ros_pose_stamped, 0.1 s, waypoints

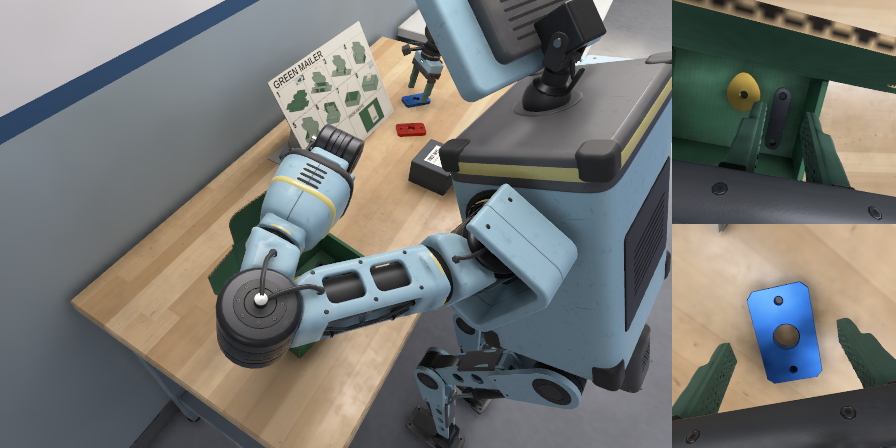R 603 -477 40, 10 17 -98, 86 -51 0, 86. L 380 265 188, 26 0 -96, -1 -100 0, 30. Base. Camera -31 680 834, 43 -50 -75, -76 -65 0
right_pose: {position: {x: 0.6030, y: -0.4769, z: 0.0396}, orientation: {x: -0.866, y: -0.490, z: -0.086, w: 0.050}}
right_gripper: {position: 0.0861}
left_pose: {position: {x: 0.3802, y: 0.2646, z: 0.1881}, orientation: {x: -0.991, y: 0.005, z: -0.133, w: 0.000}}
left_gripper: {position: 0.0303}
base: {forward: 0.0000, left: 0.0000, turn_left: 0.000}

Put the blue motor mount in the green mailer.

right_pose: {position: {x: 0.6045, y: -0.4756, z: 0.0136}, orientation: {x: -0.869, y: -0.484, z: -0.087, w: 0.048}}
left_pose: {position: {x: 0.3794, y: 0.2646, z: 0.1873}, orientation: {x: -0.991, y: 0.006, z: -0.132, w: -0.001}}
base: {forward: 0.0001, left: 0.0001, turn_left: 0.000}
